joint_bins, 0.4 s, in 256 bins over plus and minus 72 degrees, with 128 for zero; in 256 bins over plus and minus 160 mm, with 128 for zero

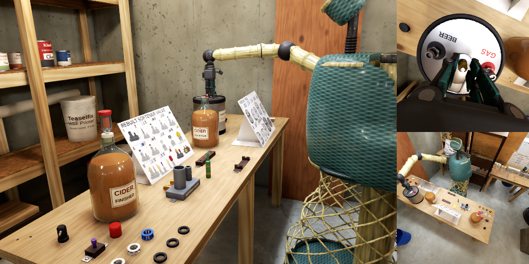R joints 113 26 65 66 -65 -86 -165, 932 -172 279, 0 0 -100, -34 94 0, 26. Torso joints 562. Base. Camera -308 1374 564, 64 -72 -27, -76 -65 -4

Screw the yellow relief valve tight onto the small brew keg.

128 128 128 128 128 128 128 27 128 128 128 128
